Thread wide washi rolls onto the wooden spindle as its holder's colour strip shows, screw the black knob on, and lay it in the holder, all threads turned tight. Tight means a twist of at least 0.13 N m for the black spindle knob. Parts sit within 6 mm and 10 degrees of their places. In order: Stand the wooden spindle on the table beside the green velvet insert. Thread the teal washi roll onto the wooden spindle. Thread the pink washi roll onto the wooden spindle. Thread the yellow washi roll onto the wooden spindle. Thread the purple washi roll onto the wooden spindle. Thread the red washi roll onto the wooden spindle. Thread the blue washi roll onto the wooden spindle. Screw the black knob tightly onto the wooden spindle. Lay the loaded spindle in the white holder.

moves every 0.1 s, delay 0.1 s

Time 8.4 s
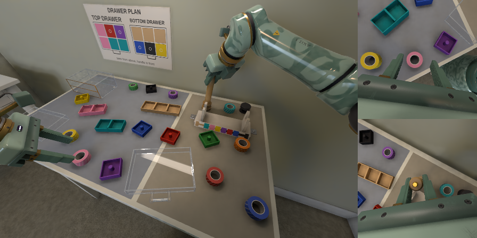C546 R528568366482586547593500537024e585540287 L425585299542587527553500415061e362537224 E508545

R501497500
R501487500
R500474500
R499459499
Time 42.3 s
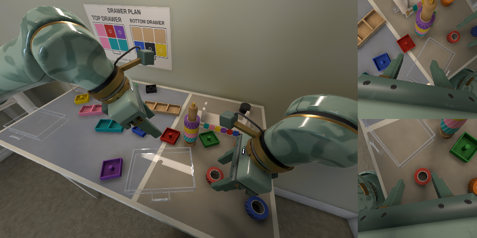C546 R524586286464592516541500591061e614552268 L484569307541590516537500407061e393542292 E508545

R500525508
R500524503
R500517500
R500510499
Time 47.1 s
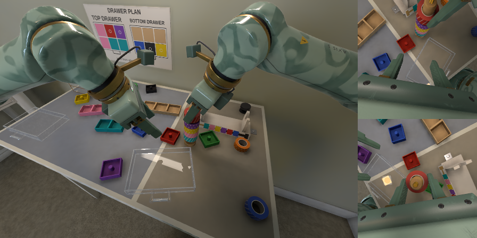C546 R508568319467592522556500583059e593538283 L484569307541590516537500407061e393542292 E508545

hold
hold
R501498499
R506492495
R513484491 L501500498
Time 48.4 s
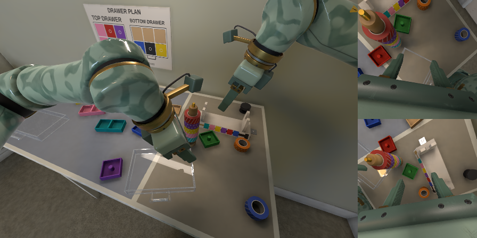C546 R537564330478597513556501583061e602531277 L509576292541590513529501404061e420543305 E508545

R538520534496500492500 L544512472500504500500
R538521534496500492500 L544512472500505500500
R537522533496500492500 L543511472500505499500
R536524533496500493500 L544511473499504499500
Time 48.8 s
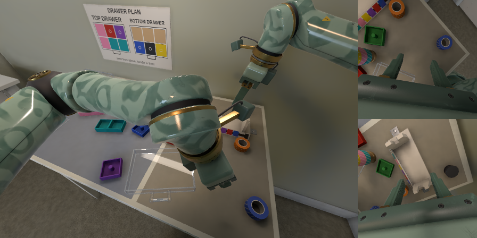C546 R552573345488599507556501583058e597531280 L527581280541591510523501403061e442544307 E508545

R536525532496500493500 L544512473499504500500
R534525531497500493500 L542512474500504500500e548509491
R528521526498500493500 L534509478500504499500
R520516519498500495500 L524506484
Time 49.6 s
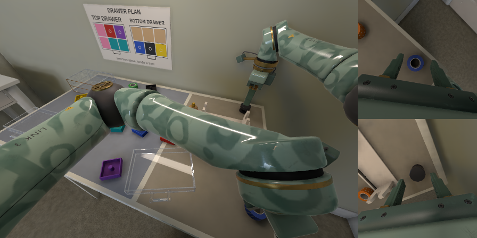C546 R569585360499600499557501582058e579535288 L548587268542590507516500401061e465548303 E508545

R500500500
hold
L499501499
L497509499
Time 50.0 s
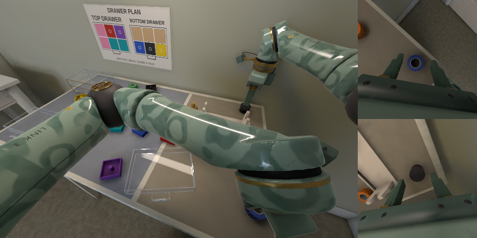C546 R569585360500600500557500582058e580535288 L548587268542590507516500401061e464548303 E508545

L495518499
L496524499
L498524499
L499518499
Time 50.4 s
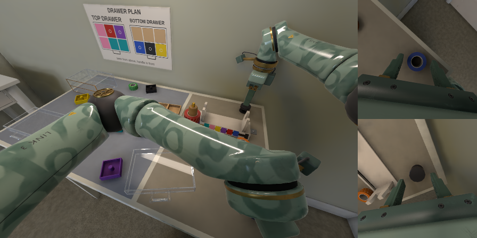C546 R569585360500600500557500582058e580535288 L546595268542590507516500401061e463552303 E508545

L499510499
hold
hold
L500500500500500500481
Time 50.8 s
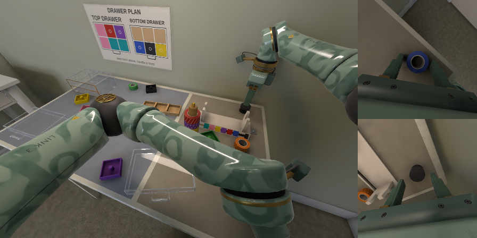C546 R569585360500600500557500582058e580535288 L546599268542590507516500401061e462555303 E508545

hold
hold
hold
L500498499
L500488499
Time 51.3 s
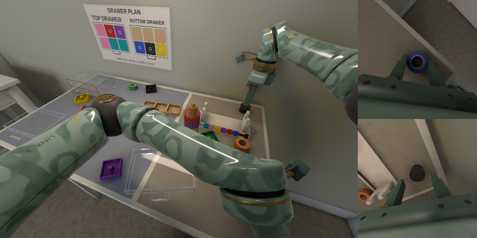C546 R569585360500600500557500582058e580535288 L546598268542590507516500401044e462555303 E508545

L499474500
L495460506500499500500
L490453513500498500500
L483454523500497501500
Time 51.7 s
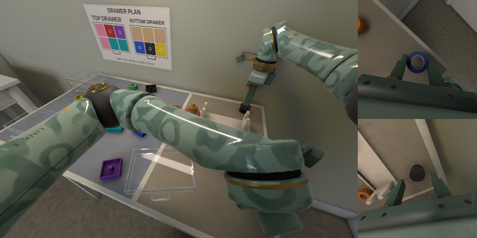C546 R569585360500600500557500582058e580535288 L545587270542590507517500402044e462549304 E508545

L477459532500496501500
L474464536500495500500
L472466538500494500500e463486505
L472467538500495500500
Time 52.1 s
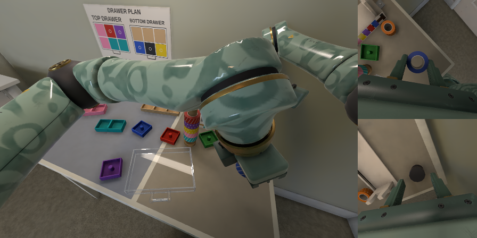C546 R569585360500600500557500582058e580535288 L534568285542590510524500403044e447537307 E508545

L472468538500495500500
L472469539501494500500
L470472541501494501500
L469479543500494501500
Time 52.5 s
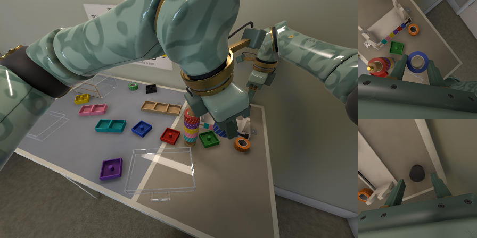C546 R569585360500600500557500582058e580535288 L522556301541590513531500405044e433531306 E508545

L468488543500495500500
L473495537500496500500
L480499527501497500500
L490501514
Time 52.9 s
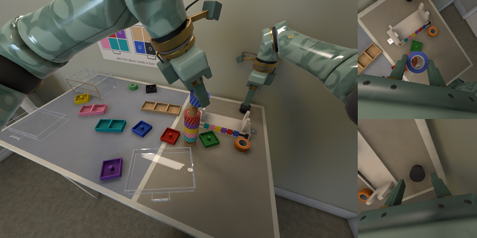C546 R569585360500600500557500582058e580535288 L511552317540590515537499407044e422530304 E508545

hold
L500500499500499501500
L500499499
hold
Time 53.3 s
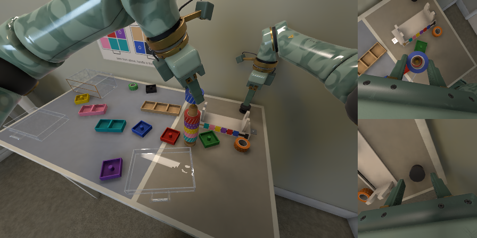C546 R569585360500600500557500582058e580535288 L510553318539591516538500407044e421530304 E508545

R500500499 L500500499
R500505498 L500505498
R501512498 L500511497
R501516498 L500515498
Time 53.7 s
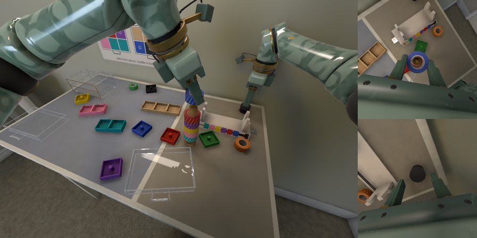C546 R569586359500600500557500582058e580535288 L510554318539591516538500408044e421530304 E508545

R501517498 L500515499
R500515498 L500516500
R500513498 L500515499
R500509499 L500512499
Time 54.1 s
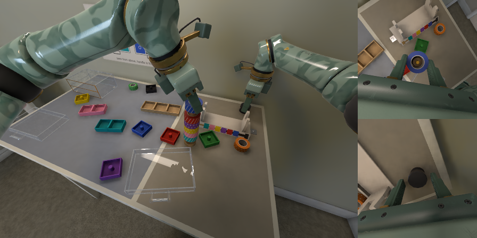C546 R569594359500600500557500582058e583539287 L510562317539591516538500408044e420535304 E508545

R500505500500500500477 L500506499500500500516
L500502499
hold
R500500499
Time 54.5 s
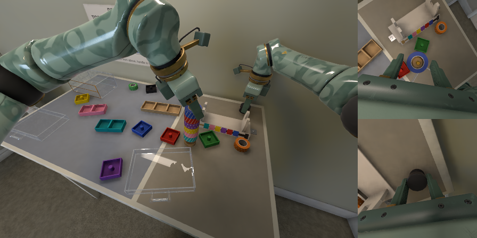C546 R569595359500600500557500582040e582540287 L510564317539591516538500408060e420537304 E508545

R500498499500500500495 L499498499
R500489499 L492491496
R499476499500497500500 L483482493500500499506
R492461495500484500500 L471473491501499498500
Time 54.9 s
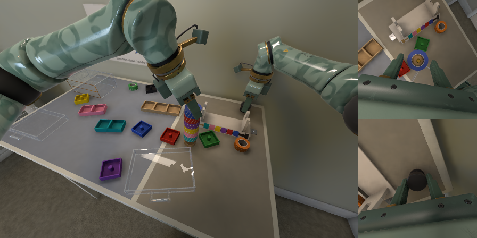C546 R569591359500600500555500583040e582538287 L506560316539591516538500408066e417535303 E508545

R484453490500470500500 L461470492502498497500
R475456483500462501500 L453476499503496494500e455503481
R467463477500460501500 L449484507504493491500
R461469473500460501500 L446490512505492489500
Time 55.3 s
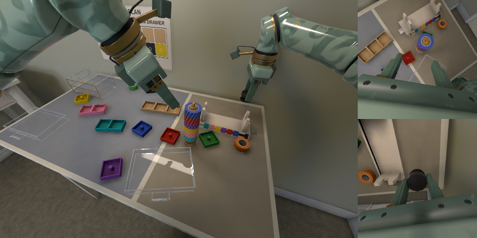C546 R559574353500600501509499600040e586526285 L488551316546586523544500410066e399536296 E508545

R459471472499460501500 L447491512506492489500
R458472471499460501500 L456492509505493491500
R458472472500460501500 L469494507503494494500
R459472472500461501500 L484497504502497497500
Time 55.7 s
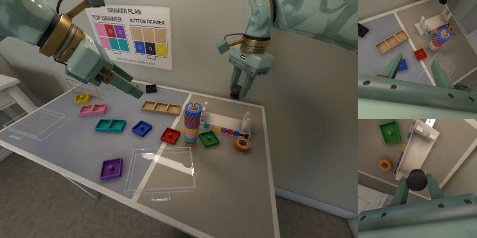C546 R543562341500600501453499588040e585517282 L471548320554577533553500415066e382541282 E508545

R459473473500461501500
R458475472500460500500e483484499
R456478471500460500500
R455484470499460501500
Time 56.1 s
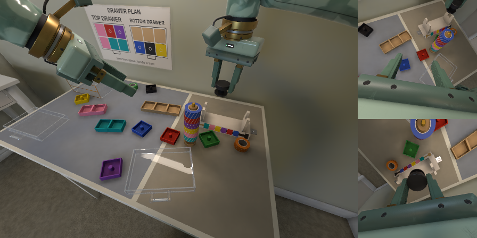C546 R528554331500600501416500555040e581512281 L469548320554577534553500415066e380542280 E508545

R456490471499461501500
R464496475500461501500
R474499481500463501500
R486500490500476501500
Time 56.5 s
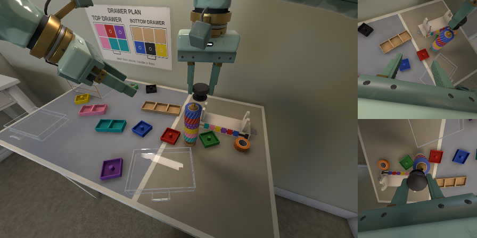C546 R511551320500600500400500501040e573508281 L469548321554577534553500415066e381542280 E508545

R495500497
hold
hold
hold
hold
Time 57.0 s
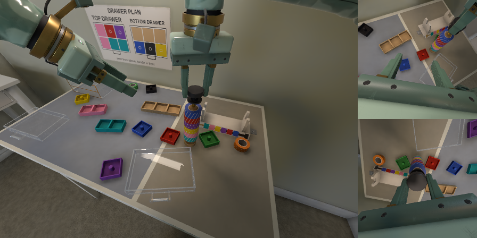C546 R509551318500600500401500487040e571507282 L469548321554577534553500415066e380542280 E508545

R500504500
R500509501
R500510501
R500507501500504500490
R500505500500524500500
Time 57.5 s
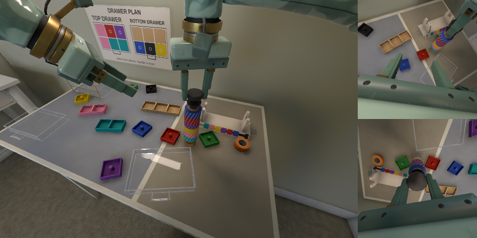C546 R509554319500600500401500487040e571509282 L469548321554577534553500415066e380542280 E508545

R500505499500547499500
R500506499500559499500e503511504
R500507500499562499500e502513505
R501508501499562499500e501512505
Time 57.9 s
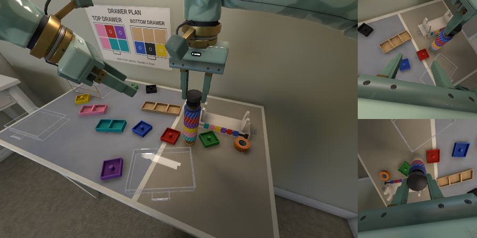C546 R509554319500600501409500540038e572510283 L469548320554577535553500415066e380542281 E508545

R501508501500562499500e503512504
R501508500500562499500e503514505
R501508501499562499500
R502508500499562499500
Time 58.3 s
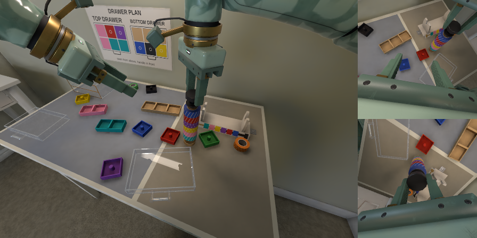C546 R509554319499600500484500599038e572515285 L469548321554577535553500415066e380542281 E508545

R502508499499562498500
R501508499499562498500
R501508499499562498500
R500508498499562498500e499516505
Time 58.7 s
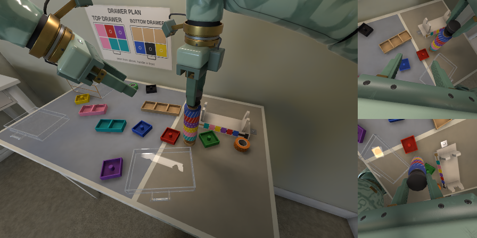C546 R509554319499600501566500575038e573518286 L469548320554577535553500415066e380542281 E508545

R500508499499563499500
R499508500498562499500 L500500501
R499508500498562499500
R499508501499562499500
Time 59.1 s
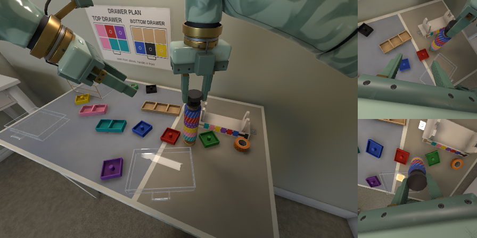C546 R508554319499600501600501497038e571522288 L469548321554577535553500415066e380542281 E508545

R500508502499562499500
R501508503499562499500e498510503
R501508503499563499500e499507502
R502508503499562499500e501504501
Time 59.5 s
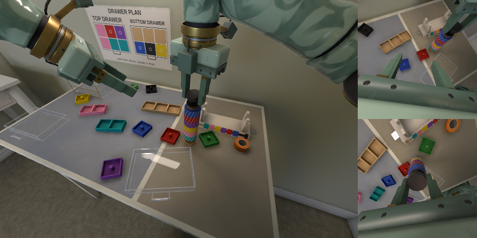C546 R508554319499600501561501421038e570525288 L469548321554577535553500415066e380542281 E508545

R502508502499562499500e502502500
R503508501499562499500e502505501
R503508500499562499500e503506501
R502508499499562498500
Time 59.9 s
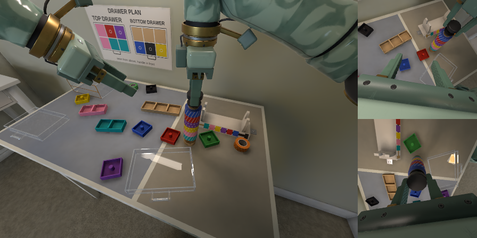C546 R509554319499600501477500403038e571525288 L469548321554577535553500415066e381542281 E508545

R502508499499561498500
R501508499499556499500
R501508500499552499500e496519504
R500504500499541499500e493519504
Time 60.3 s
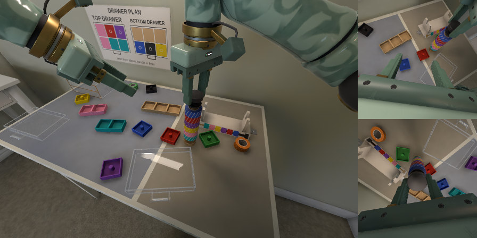C546 R509554319500600501418500443038e571527289 L469548321554577535553500415066e381542281 E508545

R500495500499522499500
R501490500
R501490499
hold
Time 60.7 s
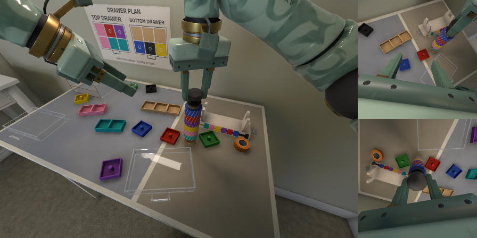C546 R509553319500600500403500477038e568529289 L469548320554577534553500415066e380541280 E508545

hold
R500499500
hold
R500497499500496501500 L500499499498498499500
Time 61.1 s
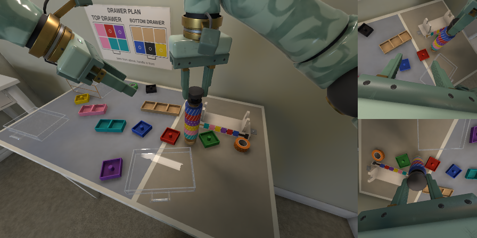C546 R509552319500600500403500477038e568528289 L469548321554577534553500415066e380542280 E508545

R500491500500477502500e503487497 L499497500491490493500
R500484501501457504500e505479495 L497495502484482487500
R500479501503447506500 L496493503480477483500
R501479502505445509500 L496493503478477482500
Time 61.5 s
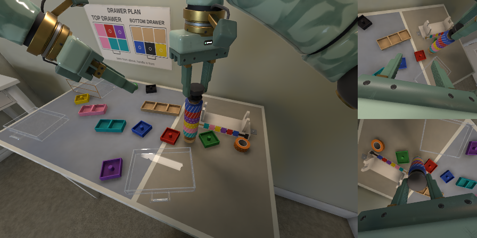C546 R509548319497600500420497440038e570522287 L468546321558575532566481427066e380543279 E508545

R501480503508444512500 L496492503477478482500
R502481504511445514500 L496491504476479482500
R502484503514446514500 L495489505475480482500
R501487504517446514500 L495488505474481482500
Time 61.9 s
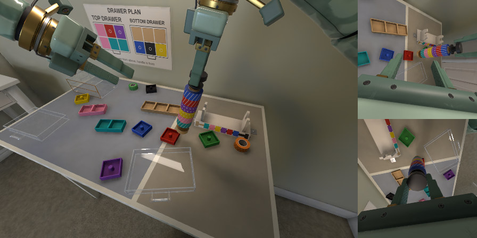C546 R509540320481598503479499402038e576521286 L467543323566570529574447459066e379546278 E508545

R501489504520447514500 L495488505473482482500
R501490504523448514500e519517498 L495488505472483482500
R502489504526450513500e519518497 L496488505472484482500
R502490504529451512500e517518497 L496487505471484483500
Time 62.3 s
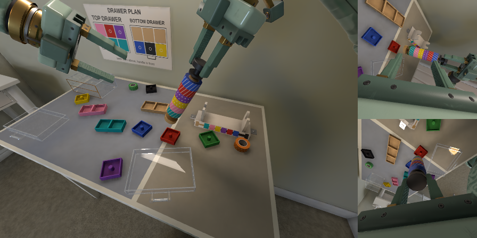C546 R510536322459591506550528418038e584525285 L465538325576561522562421504066e378549277 E508545

R502490504533452512500 L496487505470486484500
R502490503535454512500 L497487506469487484500
R503489504538457511500 L497487506468488485500
R502489504540459511500 L498487506467489486500
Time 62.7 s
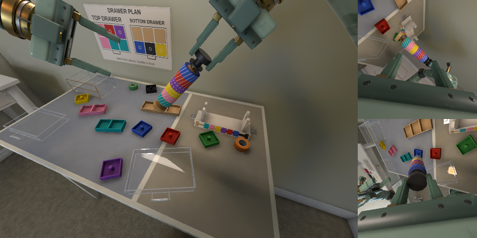C546 R510531324436577509577564498038e592534283 L463532328587548514533424556066e379552278 E508545

R502489503542461510500 L498487505467490486500
R503489503545463510500 L498487505466491486500
R503488503547466510500 L499487506466493488500
R503488504549469510500 L500488506465494489500
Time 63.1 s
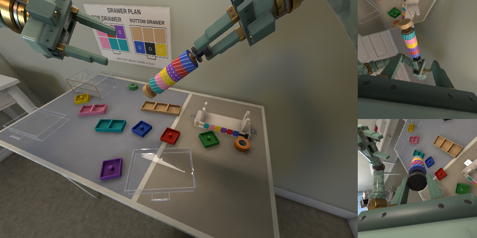C546 R512527326420559512548550572038e597542281 L462527331594535506511456589066e382554280 E508545

R503489504550472509500 L501488506465495490500
R503489503552474509500e502525497 L501488505464496490500
R504488503554477509500e500525497 L502487506464497490500
R504488504555480509500e499525497 L503487506464498491500
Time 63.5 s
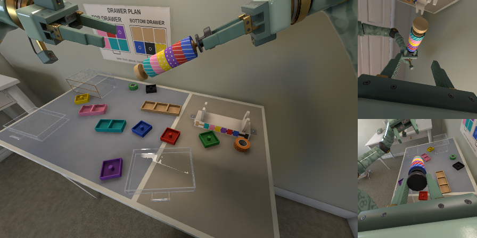C546 R513523328410541513513497599038e599549280 L462523333597524498502498600066e384554283 E508545

R504487504556484508500e498523497 L504488506464499493500
R504488503557487508500 L504489505464500494500
R504488502557490507500 L503490504464500496500
R503490502557493505500 L503492504464500497500
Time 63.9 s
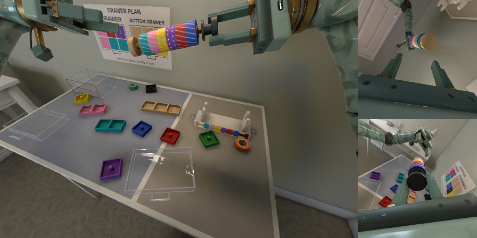C546 R515518330402516514495420559038e598561278 L463517336599509490503554584066e388555287 E508545

R503491502558495503500 L503492503464501498500
R503493502554497501500 L503493503466501498500
R502496501534499501500 L503496502478501499500
R500498499513500501500
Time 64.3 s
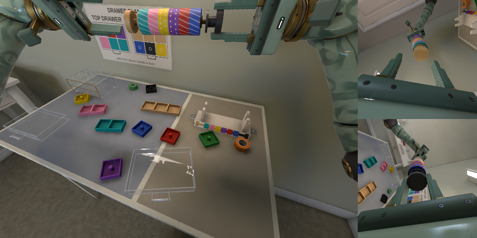C546 R516515331401501514497401486038e596566278 L465515338599500487506588548066e390554288 E508545

L500499499499500500500
hold
hold
L509501498502500500500
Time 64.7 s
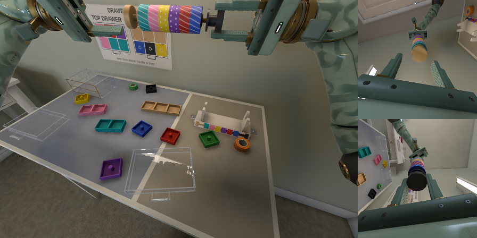C546 R516515331401500514498402482038e596566278 L465514338599500487506589545066e390554288 E508545

L519502497503500499500
L525502497503498499500
L524501497501497498500
L517499497
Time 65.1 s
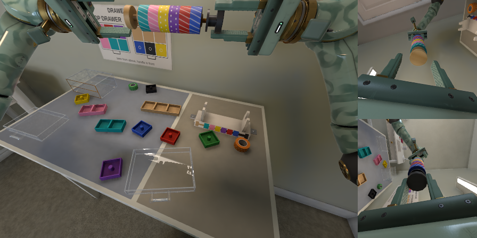C546 R516515331401500514497402482038e596566278 L472515337599499488506588548066e392556290 E508545

R500498499501500501500 L509499498500499499473
L504499498
hold
R499499499
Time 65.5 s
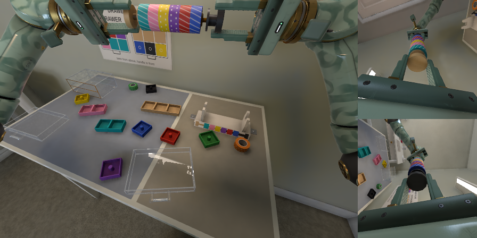C546 R516514331401500513498402481038e596566278 L476515337599498490507587548040e393557290 E508545

R499499499496500501500 L500499499504500500500
R499499499478500503500 L501500499524500498500
R499499499457500506500e499500501 L501500499546499496500
R499499499446500508500 L501500500557499494500
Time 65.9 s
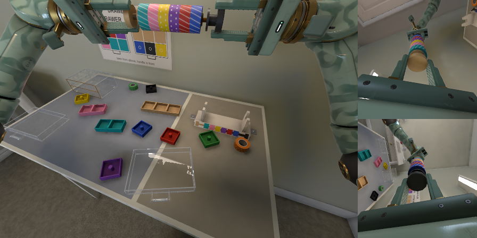C546 R516514331401499513500400493038e596566278 L476515337599498489508580559041e393557290 E508545

R499499499444501509500 L500499500560499494500
R499499499445502509500 L501499500560498494500
R500500499444502509500 L501499499560498495500
R500500500444501509500e500500499 L501499499559498495500
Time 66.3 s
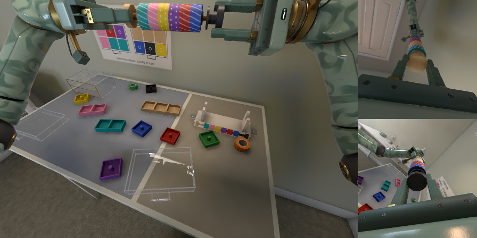C546 R516514331401499515512433573038e597567277 L476515337599498489511499599041e397561292 E508545

R499499500444500510500 L501499499559498494500e508507503
R499499500444500510500 L500499499560499494500
R499500500444500509500 L500499499560499494500
R500499499444500509500 L501499499560499494500
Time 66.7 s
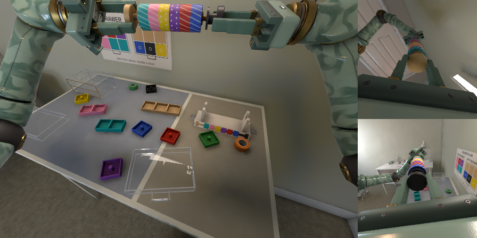C546 R516514331401499516516508598038e597567277 L476516337599498490506423564041e399563293 E508545

R500499499444500509500 L501499498559499494500
R500499499444500509500e500499500 L501499499559499494500
R500499499445500509500 L500499499559499494500
R499499499445500509500 L500499499559499494500
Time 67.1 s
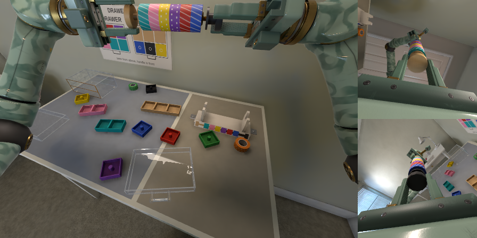C546 R516515331401499516509578562038e597567277 L477516337599498490497401484041e401565293 E508545

R500499499446500509500 L500499499557499495500e507504503
R500499499458500506500 L501499499544499496500
R500499500473500504500 L500499499529499497500
R499499499480500502500 L500499499522500498500
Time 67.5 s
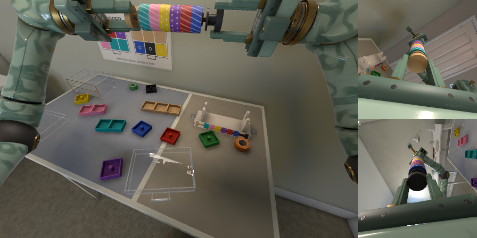C546 R516514331401499516499600500038e598566277 L477515337599498490491436424041e403567294 E508545

R500499499482500502500 L500499499520500499500
R500500499482500502500 L501499499519499499500
R500500499479500503500 L500499499522499498500
R499500499467500505500 L500499499535499496500
